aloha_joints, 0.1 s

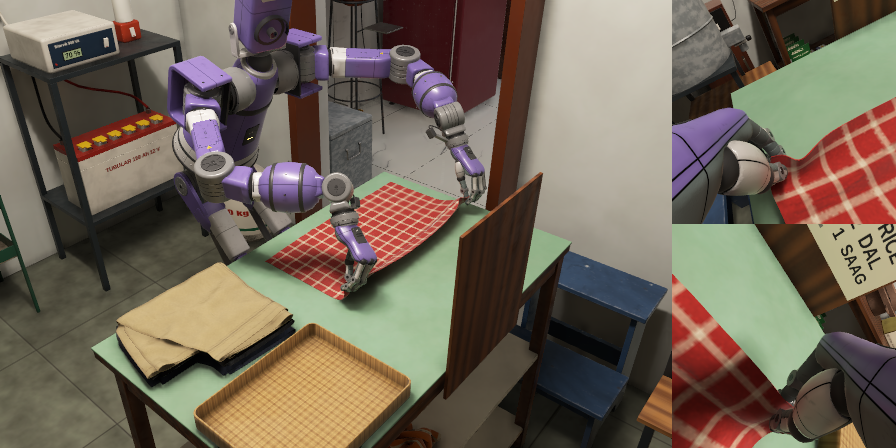R joints 105 39 -74 75 39 -76 33, 673 -289 850, -7 -38 -92, 100 -4 -6, 0, tips 15 41 125, 22 52 126, 5 48 126, -13 47 121. L joints 120 47 -101 81 78 -45 43, 651 215 850, -7 -20 -98, -100 3 7, 0, tips 17 -67 116, 22 -76 125, 4 -73 124, -13 -73 121. Torso joints 351. Base. Camera 1422 -1183 1766, -56 63 -54, 76 65 -2
[2.103, 0.826, -1.764, 1.412, 1.369, -0.783, 0.745, 0.00, 0.017, -0.067, 0.116, 0.022, -0.076, 0.125, 0.004, -0.073, 0.124, -0.013, -0.073, 0.121, 1.824, 0.675, -1.299, 1.311, 0.689, -1.318, 0.574, 0.00, 0.015, 0.041, 0.125, 0.022, 0.052, 0.126, 0.005, 0.048, 0.126, -0.013, 0.047, 0.121, 0.351, 0.000, 0.000, 0.000]

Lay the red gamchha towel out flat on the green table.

[2.104, 0.828, -1.764, 1.416, 1.367, -0.783, 0.747, 0.00, 0.019, -0.079, 0.108, 0.021, -0.060, 0.121, 0.005, -0.067, 0.122, -0.013, -0.073, 0.121, 1.824, 0.677, -1.299, 1.316, 0.688, -1.319, 0.575, 0.00, 0.020, 0.077, 0.105, 0.018, 0.028, 0.114, 0.005, 0.036, 0.119, -0.013, 0.047, 0.121, 0.351, -0.001, 0.000, 0.000]
